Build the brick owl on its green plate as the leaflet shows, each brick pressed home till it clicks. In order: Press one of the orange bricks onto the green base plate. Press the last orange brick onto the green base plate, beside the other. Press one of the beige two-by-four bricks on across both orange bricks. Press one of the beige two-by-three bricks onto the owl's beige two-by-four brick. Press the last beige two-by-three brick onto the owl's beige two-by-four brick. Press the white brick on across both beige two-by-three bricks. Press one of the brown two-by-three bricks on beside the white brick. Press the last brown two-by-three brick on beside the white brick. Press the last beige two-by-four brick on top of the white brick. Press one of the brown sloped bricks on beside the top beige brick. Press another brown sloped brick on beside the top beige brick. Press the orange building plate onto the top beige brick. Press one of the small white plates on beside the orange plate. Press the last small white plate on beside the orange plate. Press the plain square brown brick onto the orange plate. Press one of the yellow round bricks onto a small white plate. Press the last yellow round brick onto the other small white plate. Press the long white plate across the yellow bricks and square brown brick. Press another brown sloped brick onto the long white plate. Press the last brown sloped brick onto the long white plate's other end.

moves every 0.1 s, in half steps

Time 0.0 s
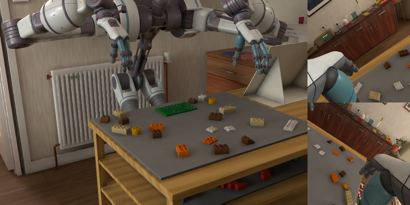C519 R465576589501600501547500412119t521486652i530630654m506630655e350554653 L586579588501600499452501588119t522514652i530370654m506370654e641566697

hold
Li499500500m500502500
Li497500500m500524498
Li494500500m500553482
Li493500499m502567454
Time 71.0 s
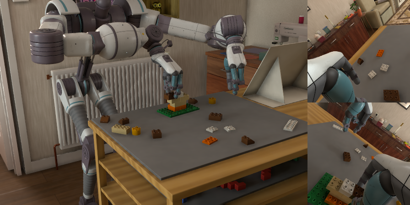C519 R516615617500600501557500418013t521536653i523581654m509556579e403555575 L573602592500600500490500599023t521472653i522412655m509445592e584575729

R500500500e500498500 L452540503500538500500
R500498500t500499500 L446552504499548502500
R501492498i500500499 L445558502499550502500
R500478500t500497500i499502500 L452558503502544501500
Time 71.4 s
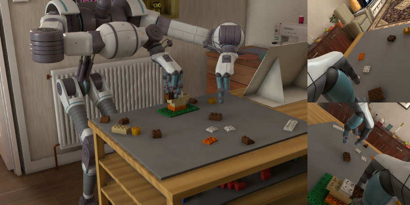C519 R516615617500600501557501418016t521533653i523583654m509556579e403554575 L561612593500600499523500597023t521472653i522412655m509445592e582581728

R495464496500502500500t500496500i499504500 L463550503502534501500
R476456476500510500500m500500501e473472495 L479538503499520502500
R453456454500520500500i500502500m500499506e448472492 L490528502499510502500
R434476435500532500500m500500507e437486493 L497516500
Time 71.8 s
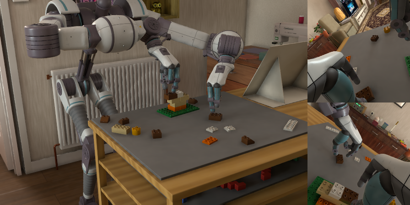C519 R511606612500600501551500414021t521529653i522587654m509555580e398550574 L556621594500600499539501592023t521472653i522412655m509445592e580586728

R425500427500542500500t501499500m500500507e442500497
R424516423499548502500m500500507e444508497
R425518424499550502500i500501500m500500506e446510498
R427518426499550502500t500499500m500499505e448512499 L502500501
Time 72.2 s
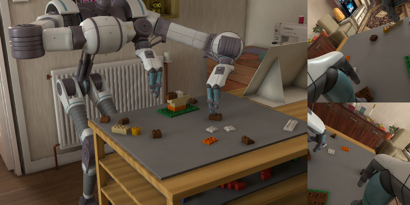C519 R495608596501600500521500402022t522529653i523587654m509555590e385551574 L556622593500600500540501592023t521472653i522412655m509445592e580586727

R427518426499550502500m500500503e449506501
R425520424500550503500e453482502
R425520424499550502500e455460503
R427520426499548502500e456458504
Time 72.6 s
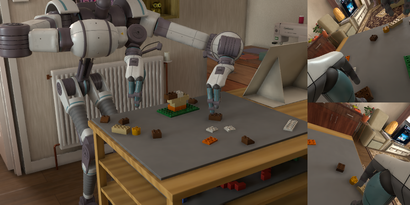C519 R482611583500600501489501401023t521528653i523588654m509554592e374548574 L556622594500600500540501592023t521472653i522412655m509445592e580586727

R430524428499546502500e464460505
R438536438499538502500e469478505
R453544451499526502500
R472542471500514500500
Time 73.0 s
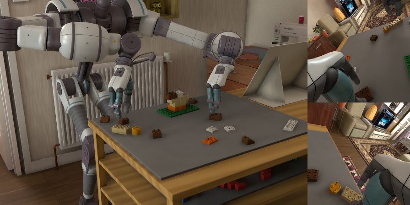C519 R467619568500600500459500409023t521528653i523588654m509555592e366544575 L556621594500600499540501592023t521472653i522412655m509445592e580586727

R489534488
R498518499
R502506501499500502500
hold
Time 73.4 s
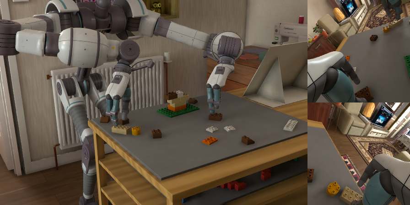C519 R465623566500600500457500410023t521528653i523588654m509555592e365547575 L556622594500600500540500592023t521472653i522412655m509445592e580586727

hold
L497504500
L497510500
L497516500
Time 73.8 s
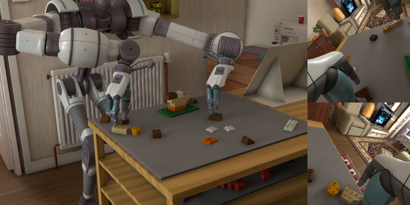C519 R465623566500600500457500410023t521528653i523588654m509555592e366546575 L556622594500600500540500592023t521472653i522412655m509445592e580586727

L499520502
L499522502
L499524502
L500520500
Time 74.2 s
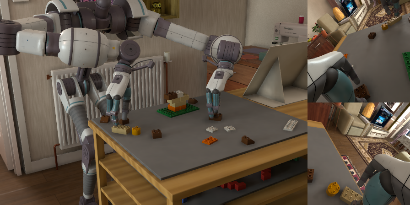C519 R465623566500600500457500410023t521528653i523588654m509555592e366546575 L555627594500600500540501592023t521472653i522412655m509445592e580588728

L500516500501500498500
hold
hold
hold
L502502501t500499500i500503499
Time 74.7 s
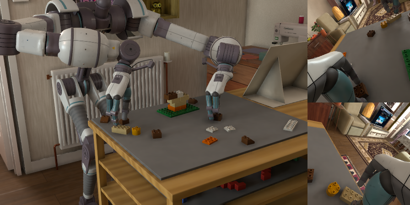C519 R465623566500600500457500410023t521528653i523588654m509555592e366546575 L555629594500600500540500592023t521472653i522412655m509445592e579589728

L500504500t500495500i500507500
Lt500492500i500506500
Lt500490500
Lt500496500i501506500
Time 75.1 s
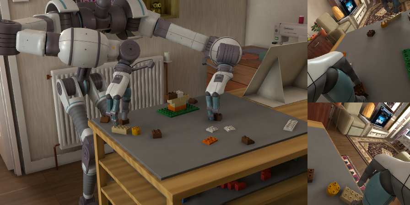C519 R465623566500600500457500410023t521528653i523588654m509555592e366546575 L555629594500600500540500592015t521466653i523417655m509445592e579589728

L502496501t500498499i501507498
L502482501t501489496i503517495m500500497
L496466505500498500500t502478493i504524492m500501496e509480502
L482450521500484500500t503475492i504523492
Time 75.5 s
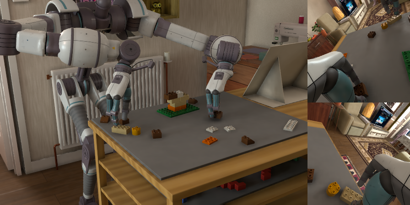C519 R465623566500600500457500410023t521528653i523588654m509555592e366547575 L555626594500600500539500592013t521467653i524421654m509445590e580588728

L466438539500470500500t503475493m500500496
L456436554500458500500m500500496
L452438559500450500500i503523492m500500496
L452444559500444500500m500500496
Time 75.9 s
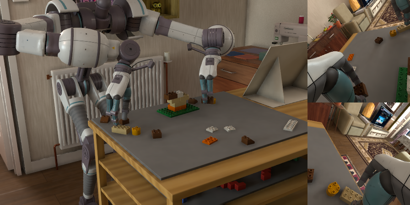C519 R465623566500600500457500410023t521528653i523588654m509555592e366547575 L549615603501600500516500599012t521466653i524421654m509446586e583583737

L451444556500442500500
L450446557500444500500m500500496
L450448560500444500500
L449466562500444500500t504476493m500499497e502486486
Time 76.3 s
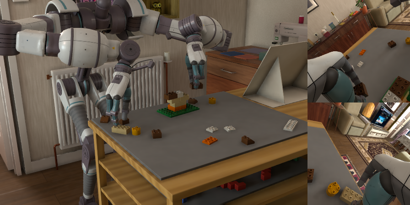C519 R465623566500600500457500410023t521528653i523588654m509555592e366547575 L537602617501600498470502595012t521466653i523421654m509446581e585580740

L450488560501446498500
L462526544503458500500
L479556524503470500500
L492558509503484500500
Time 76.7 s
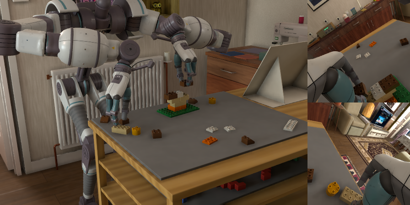C519 R465623566500600500457500410023t521528653i523588654m509555592e366547575 L530605626501600497442503581013t522466653i523421654m509445579e584582737

L497540503
L500520500
L499512502
L500504500
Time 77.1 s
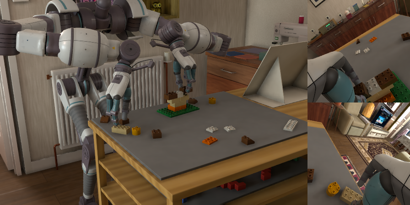C519 R465623566500600500457500410023t521528653i523588654m509555592e366547575 L529610626501600497440503580013t522466653i523421654m509445579e583585737

hold
hold
hold
R500502500 L498500499503498500500
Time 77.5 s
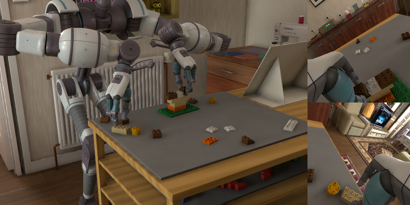C519 R465623566500600500457500410023t521528653i523588654m509555592e366547575 L529611626502600498440503580013t522466653i523421654m509445579e583585737

R500504500 L498502496
L497504495502496501500
R500506500500502500500 L497506495502496501500
L497504497
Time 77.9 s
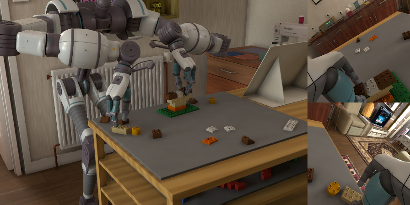C519 R465624566500600500456500410023t521528653i523588654m509555592e366547575 L529611625501600499438501578013t522466653i523421654m509445579e582586735

R500506500 L498504499e501494498
R500504500 L500506500
R500504500 L502508501
R500504500 L500512500
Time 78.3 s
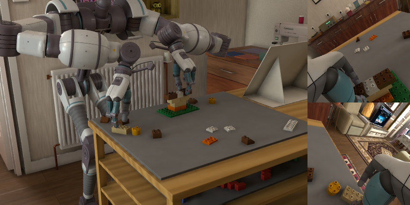C519 R465625566500600500456500410023t521528653i523588654m509555592e366548575 L529612625501600499438501578013t522466653i523421654m509445579e582585735

R500504500 L500512500
R500506500 L500516500
R501510498 L500520500
R501518498 L500520500
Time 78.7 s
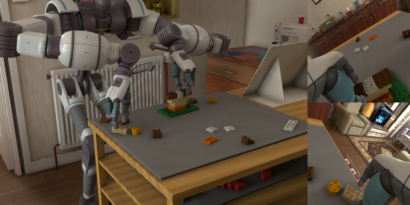C519 R465626566500600500456500410023t521528653i523588654m509555592e366548575 L529613625501600499438501578013t521466653i523421654m509445579e582586735

R501522498e506504500
R501522498e506504500 L500510500
R503516500e506504500 L500504500
R502510501 L500502500
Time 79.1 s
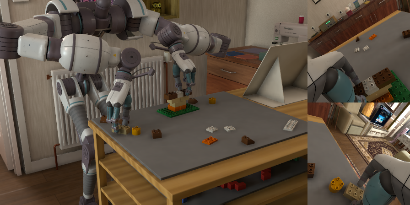C519 R465630566500600500456500410023t521528653i523588654m509555592e367549575 L529613625501600499438501578013t521466653i523420654m509445579e582586735

hold
R500500500
hold
Rt500501500 Lt503481495i503517495
R500502500t500505500i500496500 L500502500t501494499i501506499
Rt500508500i501493500 L500500500t500501500i500499500
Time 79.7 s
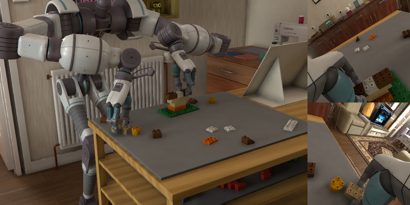C519 R465631566500600500456500410020t522531653i523586654m509555592e367550575 L529613625501600499438501578014t522467653i523420655m509445579e582586735

R500502500t500510500i501490500
Rt500502500i500498500 L500500500t500501500
Rt501510497i501491497m500500498 L500496500i500500499
R500502500t502519494i503482494m500499496 L501488498t500503500i499498500
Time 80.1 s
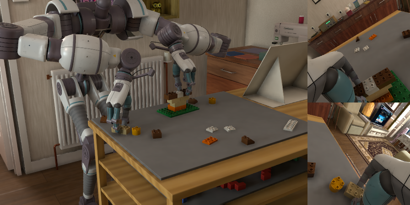C519 R465631566500600500456500410014t522534653i523583654m509555592e367550575 L529613626501600500438501578017t521468653i523418654m509445579e582586735

Rt502523493i503478493 L501476498t500504500i499496500
Rm500500496 L502462494t500504499
Rt502523493i503478493m500500496 L512444474500502500500t500501500i499497500m500501504
R500496500m500500496 L527438447i500498500m500500507e501462459
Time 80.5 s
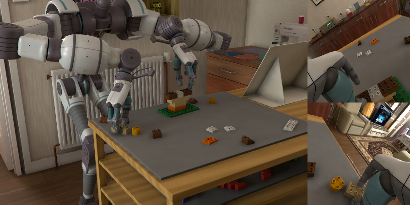C519 R465631566500600500456500410012t521536653i523582654m509554586e367550575 L531603622501600499439501579022t521472653i522414655m509445581e582583732

R498482499m500500496 L545462415502506501500m500500507e497470452
R502466501 L556496393500508500500i500499500m500500508e491490452
R511438509500492500500m500500496 L564520384500508500500m499500507e485502450
R524416521500482500500 L565526382497508500500m500501505e482506447
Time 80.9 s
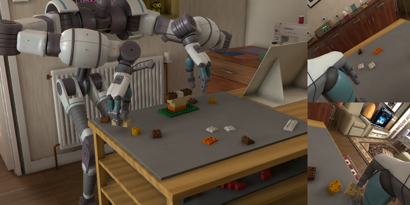C519 R467621568500600500460500409012t521536653i523582654m509554582e366546575 L542603600500600501443499582022t521471653i522413655m509446591e581579721

R542418540500470500500m500500497 L564528384497510500500m500500502e479506445
R558438558502460501500m500501498 L563528385496510499500m500500501e476504439
R571460567500456500500 L563528382496508499500e473502437
R576478571500456500500 L564530384496508499500e468500430
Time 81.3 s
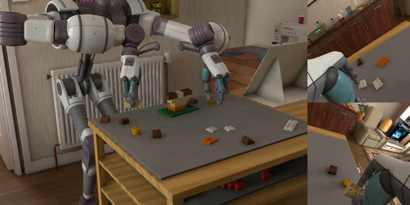C519 R479610580500600499487499401012t521536653i523582654m509555579e372539575 L555608575500600501448499586022t521471653i522413655m509446592e575579708

R579486574500454500500 L563530382496510499500e464498426
R578486575501454498500 L563528382496510499500e458494421
R578486575501456498500 L564528384497508497500e449490413
R578486575501456498500 L562528387497508497500e441484409
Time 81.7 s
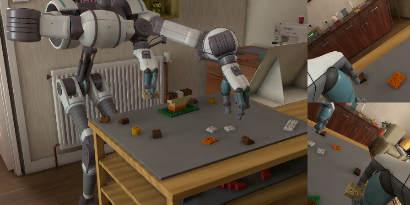C519 R494607594500600499515499401012t521536653i523582654m509555579e385536574 L566613554499600502454498589022t521471653i522413655m509446592e566577690

R578486575501454498500 L554532401
R578486575501454498500e557488505 L544534419
R578486575501456498500e563486507 L528534450495502496500
R578488575501460498500e564490508 L513528476
